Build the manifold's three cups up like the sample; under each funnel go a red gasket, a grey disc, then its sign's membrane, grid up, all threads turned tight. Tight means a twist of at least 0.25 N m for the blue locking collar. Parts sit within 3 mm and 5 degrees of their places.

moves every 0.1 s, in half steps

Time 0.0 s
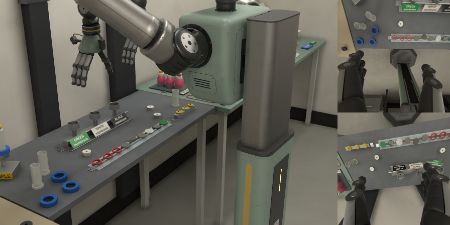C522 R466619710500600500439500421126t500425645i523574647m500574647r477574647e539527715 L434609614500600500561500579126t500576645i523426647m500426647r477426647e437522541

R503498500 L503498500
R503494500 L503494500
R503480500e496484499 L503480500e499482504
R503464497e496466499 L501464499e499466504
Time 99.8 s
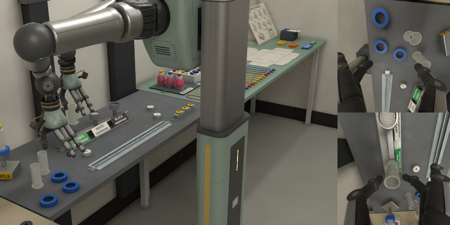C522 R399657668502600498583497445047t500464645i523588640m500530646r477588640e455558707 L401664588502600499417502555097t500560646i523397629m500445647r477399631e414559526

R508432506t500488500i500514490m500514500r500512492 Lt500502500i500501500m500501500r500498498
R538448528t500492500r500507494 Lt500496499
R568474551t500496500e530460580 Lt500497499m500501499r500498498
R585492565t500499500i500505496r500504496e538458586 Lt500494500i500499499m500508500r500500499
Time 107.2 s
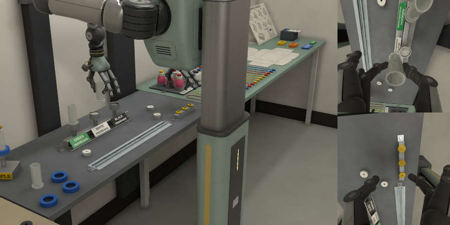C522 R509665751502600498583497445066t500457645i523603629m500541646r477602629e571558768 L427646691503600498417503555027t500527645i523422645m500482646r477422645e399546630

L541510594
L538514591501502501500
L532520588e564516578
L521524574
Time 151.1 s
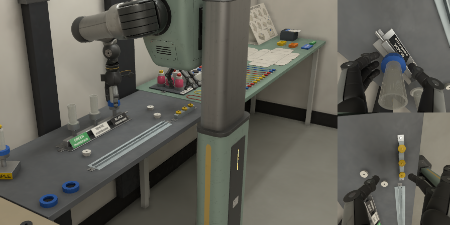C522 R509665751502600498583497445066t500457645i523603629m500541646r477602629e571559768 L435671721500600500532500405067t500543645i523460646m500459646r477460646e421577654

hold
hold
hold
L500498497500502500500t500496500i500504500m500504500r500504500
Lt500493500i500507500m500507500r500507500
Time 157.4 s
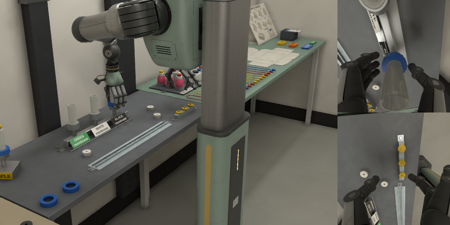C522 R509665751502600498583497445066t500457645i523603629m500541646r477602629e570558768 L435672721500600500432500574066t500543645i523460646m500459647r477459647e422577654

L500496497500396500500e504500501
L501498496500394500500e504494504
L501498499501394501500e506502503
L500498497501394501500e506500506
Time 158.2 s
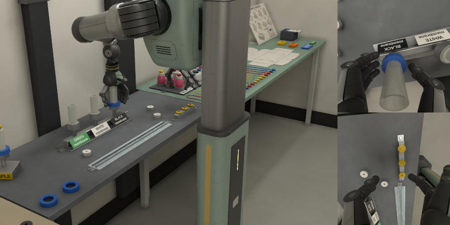C522 R509665751502600498583498445066t500457645i523603629m500541646r477602629e571558768 L435672721500600500429500430066t500543645i523460646m500459647r477459647e421577654

L500498497500396500500e506500503
L501498496503396500500e501502504
L501498496503396500500e500498503
L501498496500398500500e506500503
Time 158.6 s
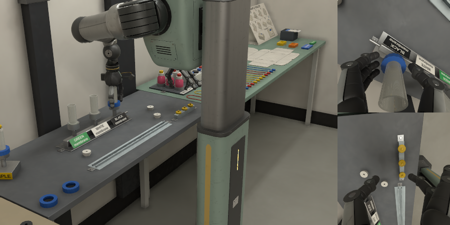C522 R509665751502600498583497445066t500457645i523603629m500541646r477602629e571558768 L435672721500600500500500400066t500543645i523460646m500459647r477459647e421577654

L500498497500412500500e507500504
L501498499500434500500
L500498497500464500500
L501498496501488499500
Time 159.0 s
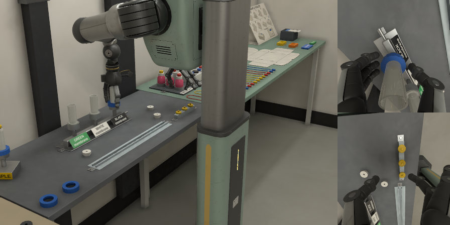C522 R509665751502600498583497445066t500457645i523603629m500541646r477602629e570558768 L435672721500600500540499409066t500543645i523460646m500459647r477459647e422578654

hold
hold
Lt500498501i500502501m500502500r500502500
L500498497500502500500t500495501i500505501m500505500r500505500
Lt500491500i500509500m500508500r500508500
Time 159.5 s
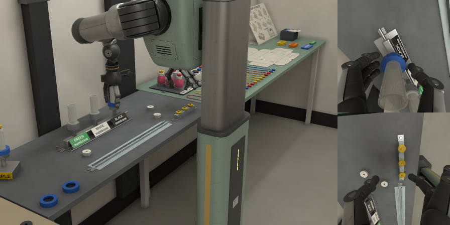C522 R509665751502600498583497445066t500457645i523603629m500541646r477602629e570558768 L435672721501600500540500408063t500542645i523461647m500461647r477461647e421578653

L500498497501502501500t500489500i500511500m500511500r500511500
Lt500498500i500501500m500501500r500501500
L501498496500504500500t500493498i500502499m500504499r500502499
L500498497500526500500t500486496i500504498m500508498r500505498
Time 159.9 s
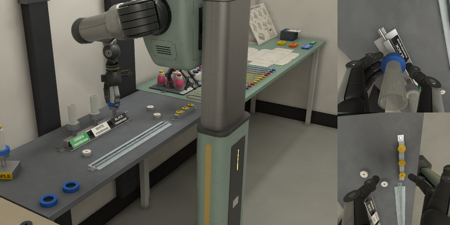C522 R509665751502600498583497445066t500457645i523603629m500541646r477602629e570558768 L435672721500600500538500408055t500536645i523468647m500464647r477467647e421578653

L500498497500552500500t500480495i500509498m500512498r500509498
L501498499500572500500i500507499m500512498
L500496500500584500500t500479495i500508499m500518497r500510499
L500496500500594500500t500479494e507472516
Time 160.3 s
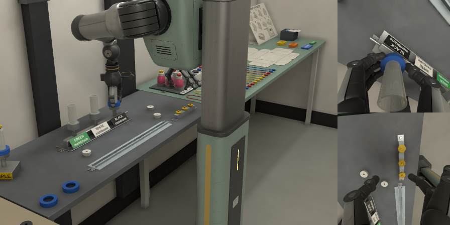C522 R509665751502600498583498445066t500457645i523603629m500541646r477602629e570558768 L435672721500600500489500401052t500533644i523473645m500464647r477471646e421575654

L501496501500602500500
L501496501501606501500t500478494r500508498
L503496500501606501500
L503496500499604501500
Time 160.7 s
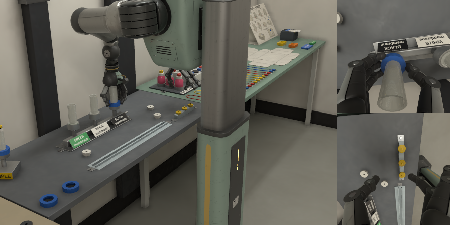C522 R509665751502600498583497445066t500457645i523603629m500541646r477602629e570558768 L435672721500600501422500437051t500534644i523474645m500465647r477472646e421569655

L503496500499606501500e515466516
L503496500500606500500
L503496500500606500500e510484510
L504496499500608500500e507496507
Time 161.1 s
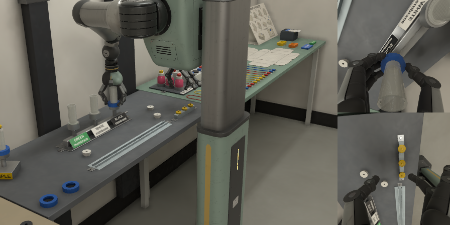C522 R510665751502600498583497445066t500457645i523603629m500541646r477602629e571558768 L435672721500600500401500513051t500534644i523474645m500465647r477472646e423563658

L504496499500606500500e506502506
L504496499500606500500e506500503
L506496497501604501500e503502503
L506496497500606503500e506504503
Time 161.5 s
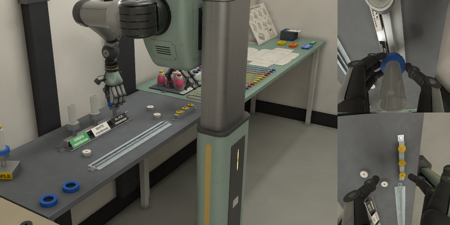C522 R509665751502600498583497445066t500457645i523603629m500541646r477602629e571558768 L435672721500600500440500580051t500534644i523474645m500465647r477472646e423563658

L504496496499608501500e507502504
L504496496500606500500e503500503
L504496496500604500500e503500500
L504496496500596500500e504504504
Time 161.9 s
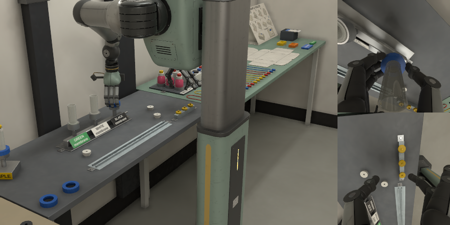C522 R510665751502600498583497445066t500457645i523603629m500541646r477602629e571558768 L435672722500600500516500599051t500534645i523474646m500465647r477472646e423563658

L503496494500584500500e501506501
L501496496500570500500
L501496496500558500500e506496503
L501496496501546501500e501502501
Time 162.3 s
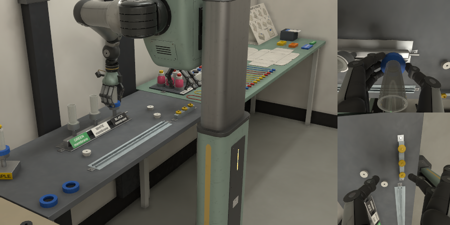C522 R509665751502600498583497445066t500457645i523603629m500541646r477602629e571558768 L435672722500600500560500580052t500534645i523473646m500465647r477472646e423562658

L499496496501534501500e499508499
L499496496500520500500
Li500510498r500505499
hold
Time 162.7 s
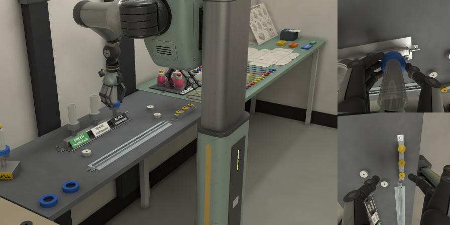C522 R510665751502600498583498445066t500457645i523603629m500541646r477602629e570558768 L436672721500600500574500567052t500534644i523471646m500464647r477474646e423563658

hold
Lt500489498i500505499m500509499r500502500
L496494499t500501500i500501500m500501500r500501500
Li500499500m500499500r500499500
hold
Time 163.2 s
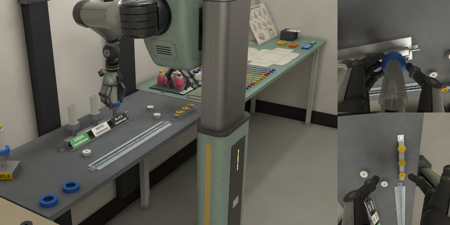C522 R509665751502600498583497445066t500457645i523603629m500541646r477602629e570558768 L435672721500600500575500567056t500536645i523471646m500463647r477473646e423563658

Lt500499500i500498500m500499500r500499500
Lt500500499m500499500r500499500
Lt500504500i500494500m500495500r500494500
Lt500508500i500489500m500492500r500485500
Lt500513500i500487500m500490499r500481500
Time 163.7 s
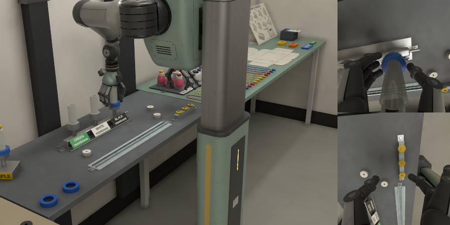C522 R509665751502600498583497445066t500457645i523603629m500541646r477602629e570558768 L435672721500600500575500566066t500541645i523463646m500458647r477464646e423563658

L503496497t500512500i500486500m500489499r500484500
L503482497t500512500i500487500m500488499r500487500
L501462496t500511500i500487500m500488500r500489500
L501442496t500512500i500488500m500488500r500489500
